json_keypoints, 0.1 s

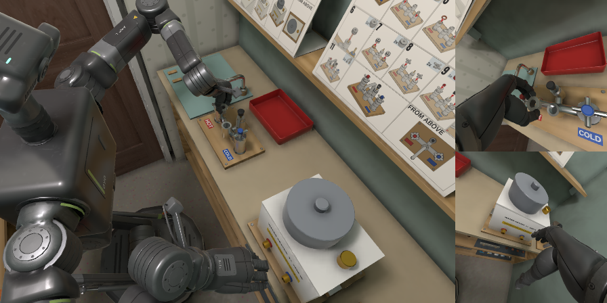R 363 -294 237, 0 0 -100, 100 0 0, 96, tips 15 -12 123, 21 106 124, 4 106 125, -13 107 122, -28 104 102. L 430 250 158, 0 0 -100, -55 -83 0, 29, tips 15 -25 124, 23 -68 125, 6 -69 125, -10 -43 56, -22 -42 51. Base. Camera 347 -406 834, 8 56 -82, 99 -17 -2
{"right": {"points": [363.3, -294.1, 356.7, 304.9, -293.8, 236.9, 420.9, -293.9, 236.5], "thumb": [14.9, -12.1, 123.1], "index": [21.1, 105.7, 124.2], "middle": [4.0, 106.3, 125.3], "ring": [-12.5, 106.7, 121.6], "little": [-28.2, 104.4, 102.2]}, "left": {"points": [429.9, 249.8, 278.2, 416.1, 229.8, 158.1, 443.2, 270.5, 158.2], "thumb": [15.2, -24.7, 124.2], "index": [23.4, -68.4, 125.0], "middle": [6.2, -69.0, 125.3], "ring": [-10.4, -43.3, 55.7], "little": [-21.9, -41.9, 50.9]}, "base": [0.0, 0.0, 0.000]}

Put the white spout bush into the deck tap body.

{"right": {"points": [363.3, -294.4, 356.3, 304.8, -294.1, 236.5, 420.8, -294.1, 236.1], "thumb": [14.9, -12.0, 123.1]}, "left": {"points": [437.9, 231.2, 247.5, 428.8, 216.4, 127.5, 447.4, 244.8, 127.4], "thumb": [16.2, -37.6, 121.2], "index": [22.6, -63.3, 124.0], "middle": [5.8, -62.1, 122.6], "ring": [-10.6, -43.6, 55.4], "little": [-21.5, -41.9, 50.9]}}
